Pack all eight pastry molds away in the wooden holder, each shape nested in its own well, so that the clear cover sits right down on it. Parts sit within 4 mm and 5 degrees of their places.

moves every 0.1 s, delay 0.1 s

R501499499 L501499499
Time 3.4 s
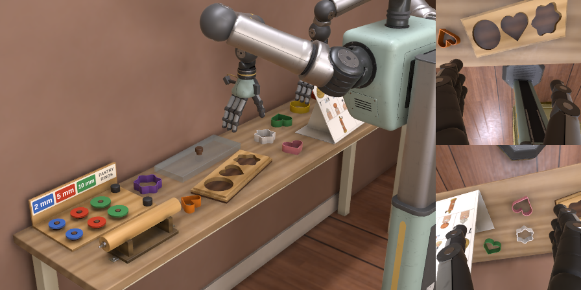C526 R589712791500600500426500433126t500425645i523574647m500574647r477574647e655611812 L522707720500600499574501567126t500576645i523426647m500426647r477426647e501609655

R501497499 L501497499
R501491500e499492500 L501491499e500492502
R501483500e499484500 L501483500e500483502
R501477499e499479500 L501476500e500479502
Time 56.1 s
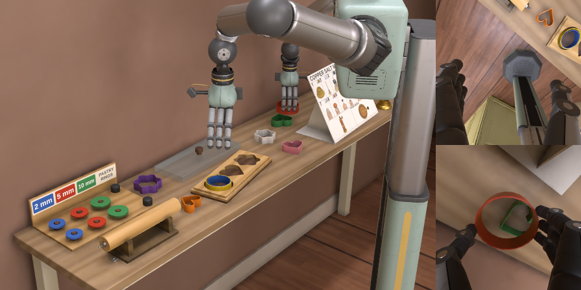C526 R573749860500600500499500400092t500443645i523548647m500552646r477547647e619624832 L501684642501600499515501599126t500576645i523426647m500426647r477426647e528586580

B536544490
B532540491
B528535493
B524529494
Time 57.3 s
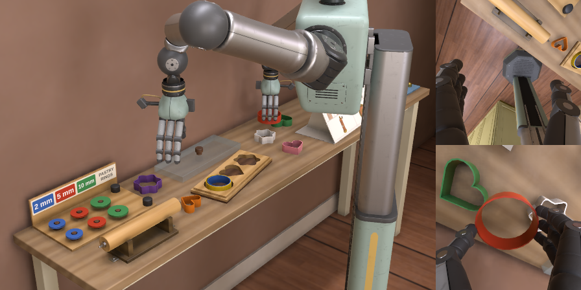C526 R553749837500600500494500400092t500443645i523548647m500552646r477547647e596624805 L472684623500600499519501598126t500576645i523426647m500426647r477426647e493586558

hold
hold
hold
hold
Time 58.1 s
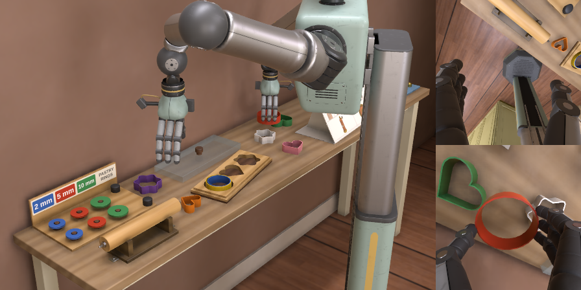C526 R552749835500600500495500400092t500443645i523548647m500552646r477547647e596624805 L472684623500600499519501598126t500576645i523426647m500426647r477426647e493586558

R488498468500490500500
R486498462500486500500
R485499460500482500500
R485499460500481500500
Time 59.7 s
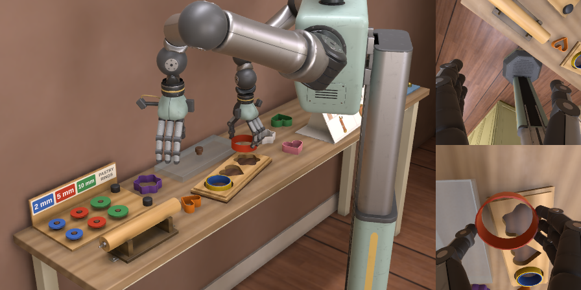C526 R524748770500600500584500445092t500443645i523548647m500552646r477547647e575632805 L472684623500600499519501598126t500576645i523426647m500426647r477426647e493586558

R485499461500481500500
R485499460500481500500
R485499460500481500500e460510487
R484499460500481501500
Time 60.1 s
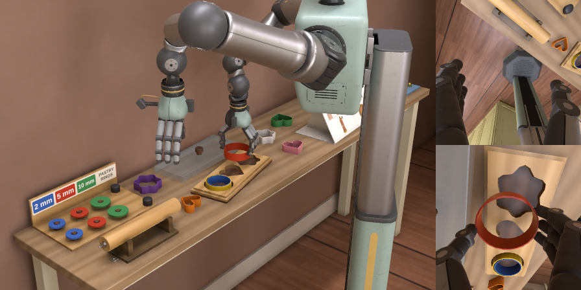C526 R517748753500600500596499471092t500443645i523548647m500552646r477547647e561637802 L472684623500600499519501598126t500576645i523426647m500426647r477426647e493586558

R485498461500482501500
R485499460500481500500
R485499461500481500500
R484499460500481500500
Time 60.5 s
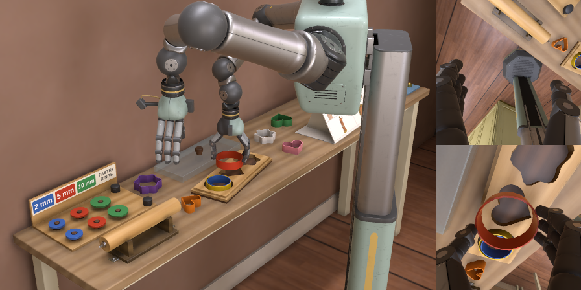C526 R510748735500600499600500500092t500443645i523548647m500552646r477547647e544642794 L472684622500600499519501598126t500576645i523426647m500426647r477426647e493586558

R485500462500483500500
R487502465500487500500e467506472
R490504471500491501500
R494505481
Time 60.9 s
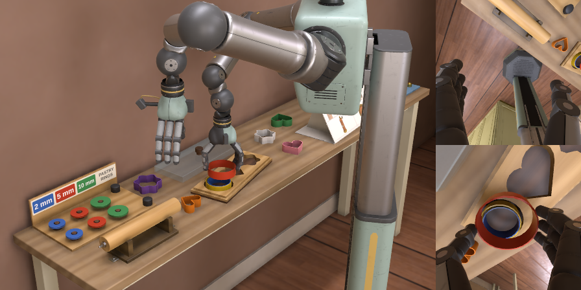C526 R503749720500600500597500523092t500443645i523548647m500552646r477547647e528645783 L471684622500600499519501598126t500576645i523426647m500426647r477426647e493586558

R498506491500499500500
hold
hold
hold
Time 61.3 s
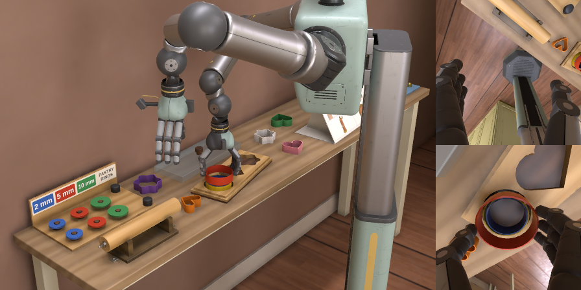C526 R502751716500600500597500525092t500443645i523548647m500552646r477547647e524647778 L472684622500600499519501598126t500576645i523426647m500426647r477426647e493586558

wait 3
R501500500
hold
R501500501
hold
hold
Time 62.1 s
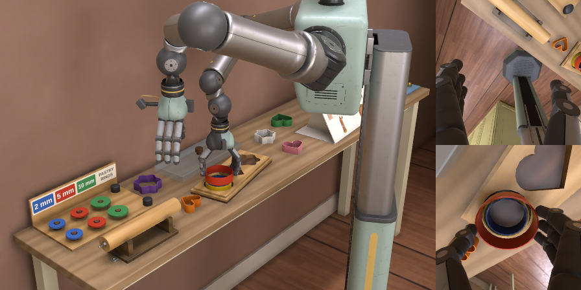C526 R502751716500600500597500525092t500443645i523548647m500552646r477547647e524647779 L471684622500600499519501598126t500576645i523426647m500426647r477426647e493586558

hold
R500501498
R499502497
R499503498
R500505499
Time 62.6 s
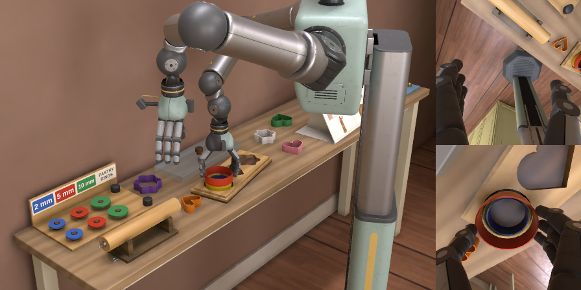C526 R501752715500600500597500525092t500443645i523548647m500552646r477547647e524648778 L471684622500600499519501598126t500576645i523426647m500426647r477426647e493586558

R501508500
R502511500
R502512500
R501511500
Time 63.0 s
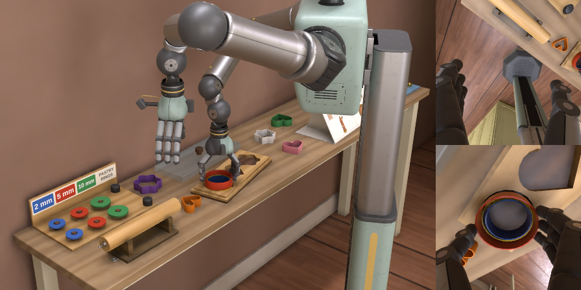C526 R501756715500600500597500525092t500443645i523548647m500552646r477547647e524650777 L471684622500600499519501598126t500576645i523426647m500426647r477426647e493586558

R500507500
R500505500
R501502500
hold
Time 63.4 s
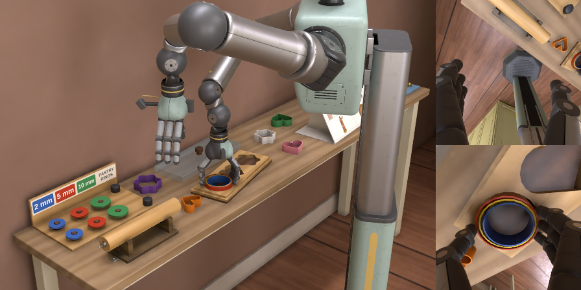C526 R501760715500600500597500525092t500443645i523548647m500552646r477547647e524652776 L471684622500600499519501598126t500576645i523426647m500426647r477426647e493586558

hold
Rt500504500i500499500m500496500r500499500
R502500500t500499500i500500501m500500501r500500501
Ri500501500m500501500r500501500
Rr500501500
Rt500499500i500501500m500501500r500501500
R501499500t500499500i500502500m500501500r500502500
R501494500t500495500i500505500m500505500r500506500
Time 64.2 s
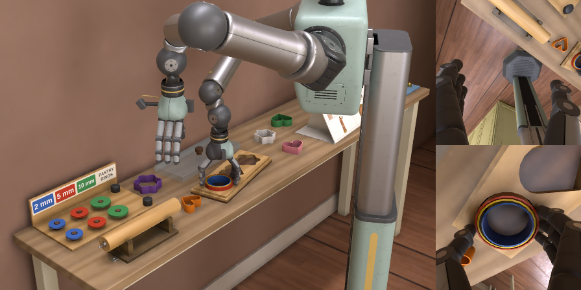C526 R501760715500600500597500525096t500440645i523549647m500554646r477549647e524652776 L471684622500600499519501598126t500576645i523426647m500426647r477426647e493586558

R500488499t500494500i500510500m500507500r500511500
R494482491t500493500i500513500m500510500r500513500
R487479482t500496500r500510499
R477484469501498500500t500499500i500506499m500504500
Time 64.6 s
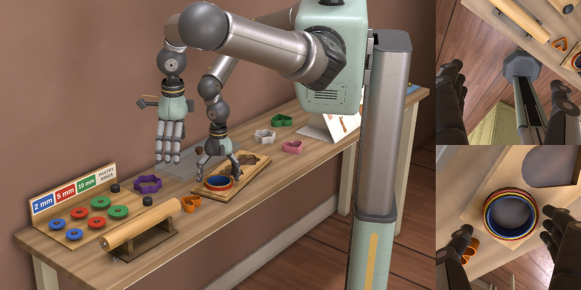C526 R498753712500600499597500525112t500434645i523562647m500563647r477562647e521649774 L472684623500600499519501598126t500576645i523426647m500426647r477426647e493586558

R471492461501497500500m500501500
R468496457500497500500
R471499461500497500500
R476501467
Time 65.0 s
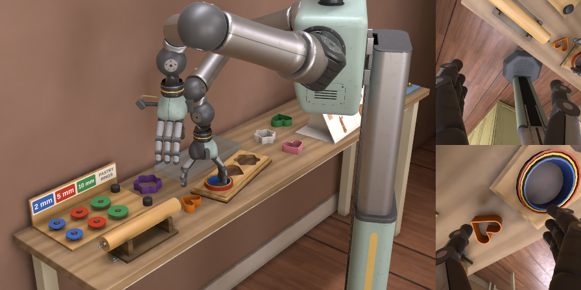C526 R486751696500600500596500529112t500434645i523564646m500564647r477564646e512650761 L471684622500600499519501598126t500576645i523426647m500426647r477426647e493586558

R483503476500499501500
R490505485
R495506494
R499504499
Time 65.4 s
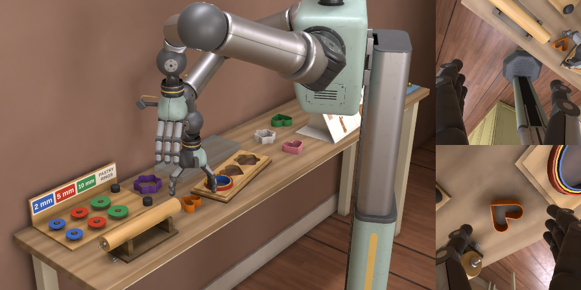C526 R479754687500600500595500530113t500434645i523564646m500564647r477564646e506652748 L471684622500600499519501598126t500576645i523426647m500426647r477426647e493586558

hold
R501499501
hold
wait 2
R501504500t500505500i500496500m500497500r500496500
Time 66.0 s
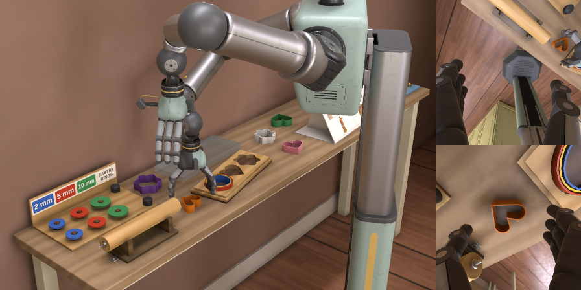C526 R479754687500600500595500530113t500434645i523564646m500564647r477564646e506652748 L471684622500600499519501598126t500576645i523426647m500426647r477426647e493586558

R500509499500501500500t500508500i500492500m500493500r500492500
R501514498500502500500t500511500i500490500m500490500r500490500
R501516498500503500500t500510500i500489500m500489500r500489500
R501514499i500489500m500489500r500489500
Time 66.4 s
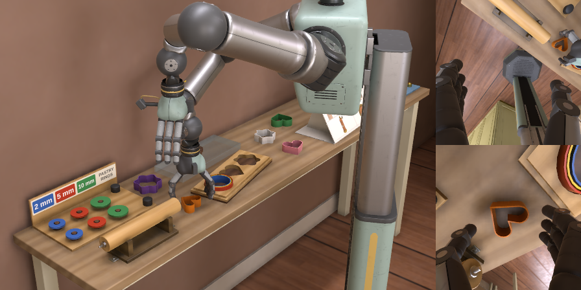C526 R479759686500600500596500528097t500442645i523555646m500556647r477555646e506654746 L471684622500600499519501598126t500576645i523426647m500426647r477426647e493586558

R501509500t500506500i500488500m500489500r500489500
R501503501499500500500t500506500i500488500m500488500r500488500
R501500501t500507500i500488500m500488500r500488500
R501499501t500508500i500490500m500488500r500489500
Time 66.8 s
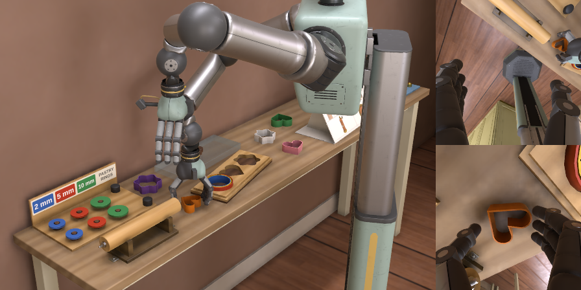C526 R478762686500600500596500527076t500449645i523542646m500543647r477542646e507656745 L471684622500600499519501598126t500576645i523426647m500426647r477426647e493586558

Rt500509500i500495500m500495500r500495500
Rt500510500i500496500m500495500r500496500
Rt500510500
Rt500501500i500499500m500498500r500499500
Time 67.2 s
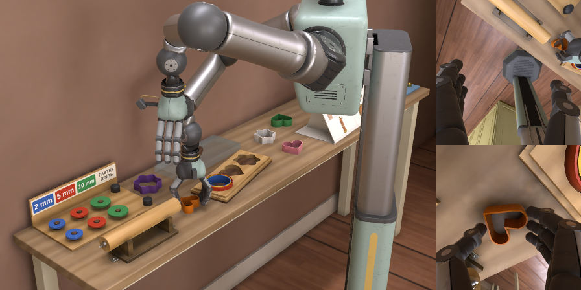C526 R478762686500600500596500527059t500458645i523534646m500535647r477534646e507656745 L471684622500600499519501598126t500576645i523426647m500426647r477426647e493586558

Rt500503500i500496500m500496500r500496500
Rt500507499i500493499m500495499r500494499
Rt500510498m500494499r500494499
hold
Rt500511499i500492499m500493499r500496500
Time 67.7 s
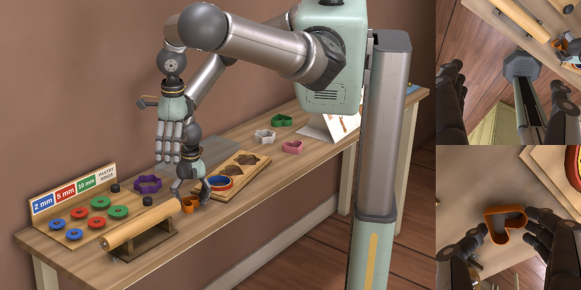C526 R478762686500600500596500527053t500461645i523533646m500532646r477529646e507656745 L471684622500600499519501598126t500576645i523426647m500426647r477426647e493586558

Rt500509499i500491499
Rt500508499i500492499
Rt500507499i500493499m500494499r500500501
R501494501t500506499i500494499r500501500
R502486501t500505499m500495499r500502500e496490502
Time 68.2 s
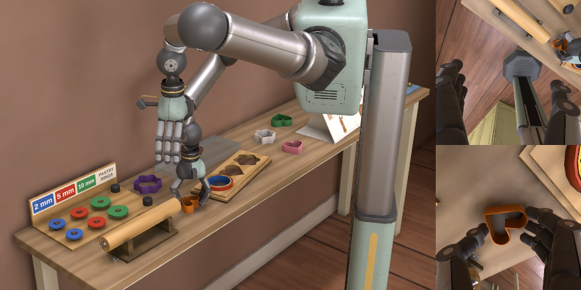C526 R479762686500600500596500527053t500461645i523533647m500532646r477526646e507656745 L471684622500600499519501598126t500576645i523426647m500426647r477426647e493586558

R503476502500502500500t500504500m500496500
R504471505500505500500t500505500
R507478512500514500500t500506499m500495499
R510486518500522500500t500508499m500495499r500499500e503489518
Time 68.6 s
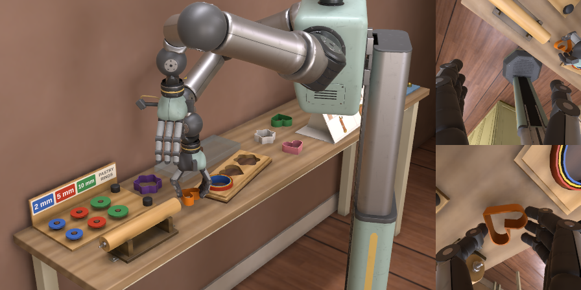C526 R479753687500600500597500524054t500460645i523533646m500532647r477527646e506651748 L471684622500600499519501598126t500576645i523426647m500426647r477426647e493586558

R512494519500527500500e505493517
R510496516500528500500i500494499e507499515
R510498514500528500500e506498513
R509499515500529500500e504494512
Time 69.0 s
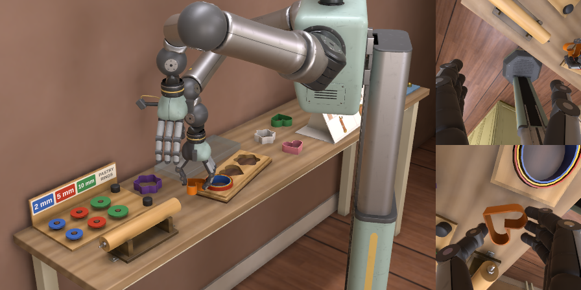C526 R483750694500600500599500487053t500461645i523532646m500531647r477526646e509649756 L471684622500600499519501598126t500576645i523426647m500426647r477426647e493586558

R509499515500529499500e506497513
R510499515500529499500
R510499515500528500500t500506499
R509499515500529500500
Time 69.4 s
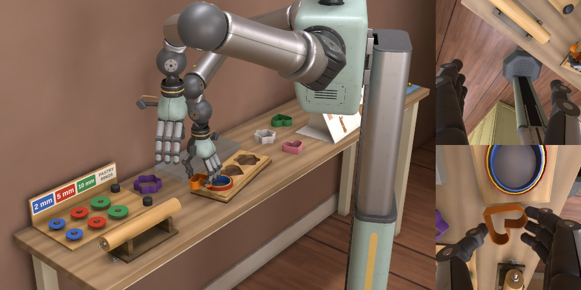C526 R487749700500600500584500446053t500461645i523532646m500531647r477526646e512648762 L471684622500600499519501598126t500576645i523426647m500426647r477426647e493586558

R509499515500529500500r500501500e508498513
R510499515500529500500e505492512
R509499515500528500500e507494513
R509500514500528500500
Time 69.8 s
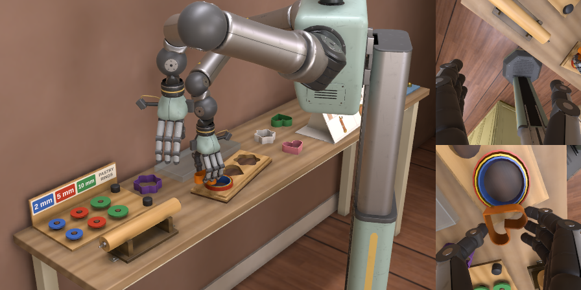C526 R491749707500600500553500415053t500461645i523532646m500531647r477527646e516647769 L472684622500600499519501598126t500576645i523426647m500426647r477426647e493586558

R509499515500529500500
R510499515500529500500t500507499r500499500
R510499515500529500500
R509499514500529500500
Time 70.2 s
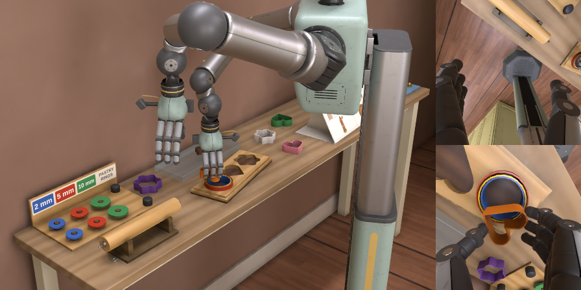C526 R494749713500600500513500401053t500461645i523532646m500531647r477527646e521648775 L471684622500600499519501598126t500576645i523426647m500426647r477426647e493586558

R509500514500528500500
R509499515500529500500
R509499515500529500500
R510499514500528500500
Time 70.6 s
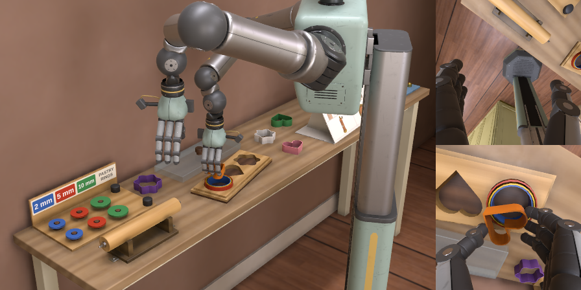C526 R498749719500600500470500405053t500461645i523532646m500531647r477526646e528650780 L471684622500600499519501598126t500576645i523426647m500426647r477426647e493586558

R510499514500528500500e512498510
R510500515500529500500
R509500514500529500500
R509500514500529500500t500506500
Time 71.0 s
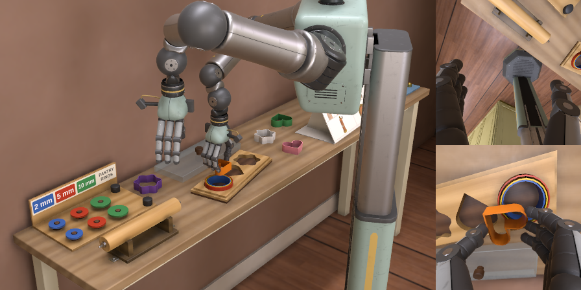C526 R502749725500600500432500426053t500461645i523532646m500531647r477526646e534649785 L471684622500600499519501598126t500576645i523426647m500426647r477426647e493586558

R509499515500528500500r500501500
R510500516500528500500
R511501518500524500500
R512503519500519500500
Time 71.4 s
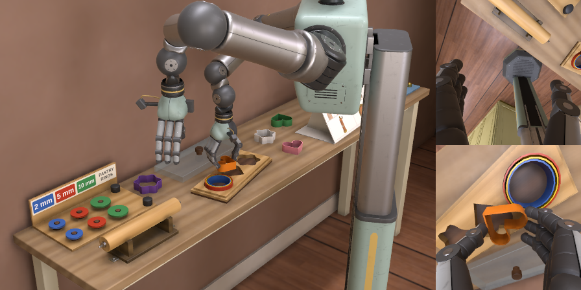C526 R506749732500600500408500462053t500460645i523532646m500531647r477527646e541650790 L471684622500600499519501598126t500576645i523426647m500426647r477426647e493586558

R510505514500512500500
R506506507500505500500t500508499r500499500
R502504502
hold
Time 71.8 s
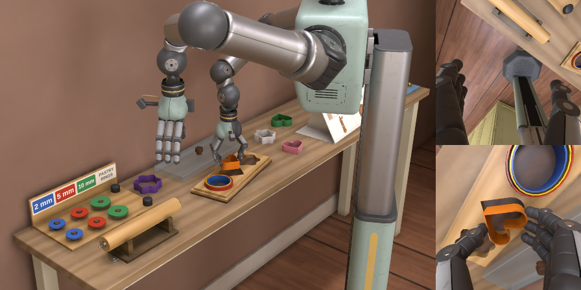C526 R509751738500600500402500480053t500460645i523532646m500531647r477527646e547649793 L472684623500600499519501598126t500576645i523426647m500426647r477426647e493586558

Rt500507499
hold
hold
R502501502t500506499r500501500
R503504503
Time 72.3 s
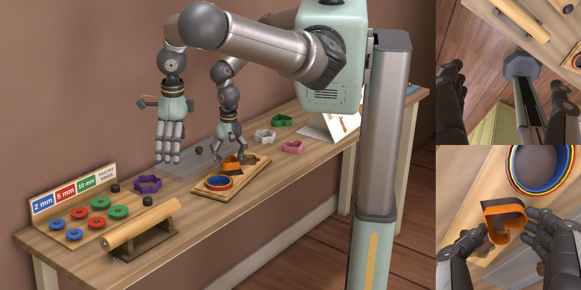C526 R509752738500600500402500480053t500461645i523532646m500531647r477526646e548649793 L472684622500600499519501598126t500576645i523426647m500426647r477426647e493586558

R503509503m500496499
R503513501
R502514500
R501512500t500507499r500499500e496503497
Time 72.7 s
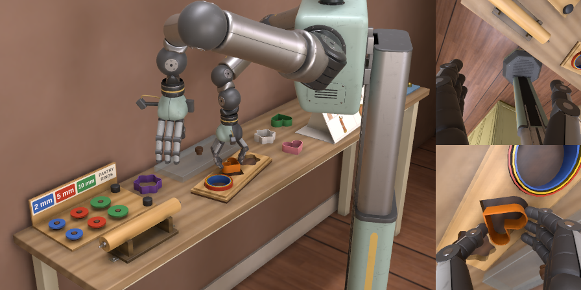C526 R510756739500600500402500480053t500461645i523532646m500531646r477527646e549651793 L472684622500600499519501598126t500576645i523426647m500426647r477426647e493586558

R501508500
R500504499
hold
R501500499
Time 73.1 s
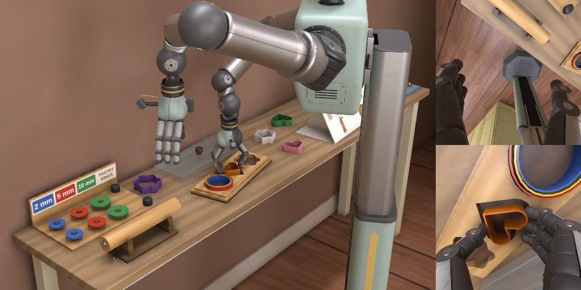C526 R510760740500600500402500480053t500461645i523532646m500532646r477526646e548652792 L471684622500600499519501598126t500576645i523426647m500426647r477426647e493586558

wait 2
R501500500t500503500i500497500m500498500
Rt500500501i500499500m500499500
Rt500499500i500501500m500501500r500501500
R501500499
Rt500499500i500501500m500502500r500502500
R501499499t500499500i500502500m500502500r500502500
R501494500t500495500i500506500m500506500r500506500
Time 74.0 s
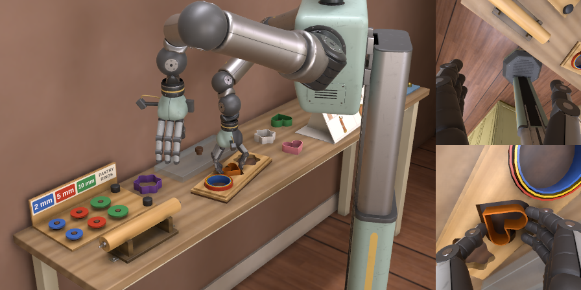C526 R510760739500600500402500480056t500459645i523534647m500533646r477527646e548652792 L472684622500600499519501598126t500576645i523426647m500426647r477426647e493586558

R502488501t500492500i500512500m500512500r500513501
R510482507500498500500t500489500i500513500m500513500r500518501
R519479515500496500500t500488500i500512500m500513500r500518500
R530485524500490500500t500488500i500511500m500512500r500516500
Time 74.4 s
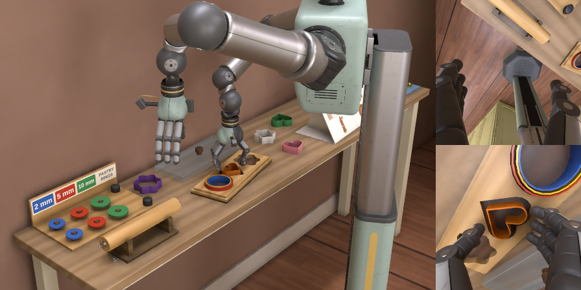C526 R513754741500600500402500478076t500451645i523545647m500545647r477542647e553648796 L471684622501600499519501598126t500576645i523426647m500426647r477426647e493586558

R539493530500484500500t500487500i500511500m500512500r500514500
R542498533500482500500t500491500r500509500
R542500534500481500500t500496500
R541500533500481500500t500500499
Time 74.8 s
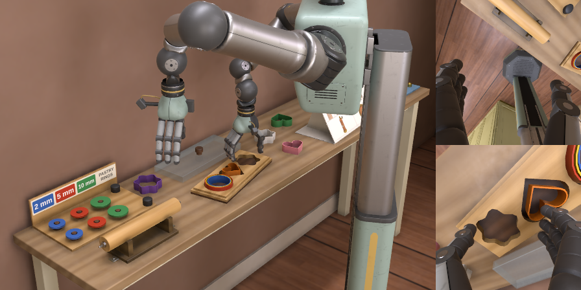C526 R527751753500600500409500459100t500439645i523556647m500556647r477556647e568641802 L472684623500600499519501598126t500576645i523426647m500426647r477426647e493586558

R541499532500481500500t500502500
R542499533500481500500
R541499533500481501500
R542499533500481501500
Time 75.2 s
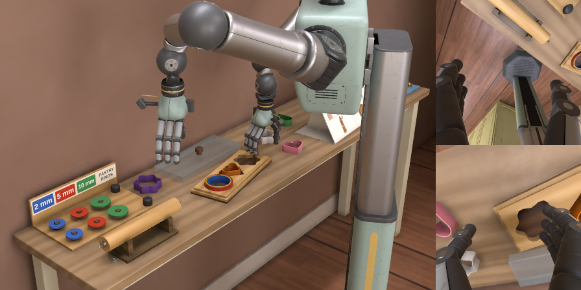C526 R545751767500600500424500435100t500440645i523558647m500558647r477557647e588630805 L472684623500600499519501598126t500576645i523426647m500426647r477426647e493586558

R541500533500481500500
R540500532500481500500
R537501530500483500500e526480494
R532502525500488500500
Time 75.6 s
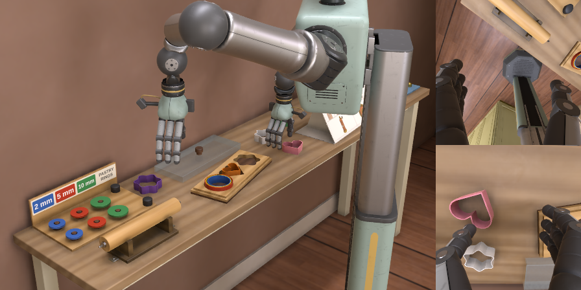C526 R562751782500600500445500417100t500440645i523558647m500558647r477557647e603619803 L472684623500600499519501598126t500576645i523426647m500426647r477426647e493586558

R524503519500493501500
R516505511500496500500
R508506505
hold
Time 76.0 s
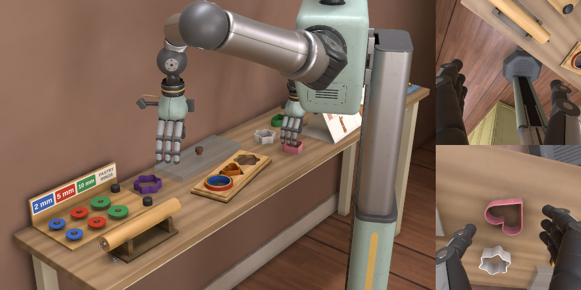C526 R574753791500600500456500410100t500440645i523558647m500558647r477557647e608614802 L472684623500600499519501598126t500576645i523426647m500426647r477426647e492586558

hold
hold
R501499499
hold
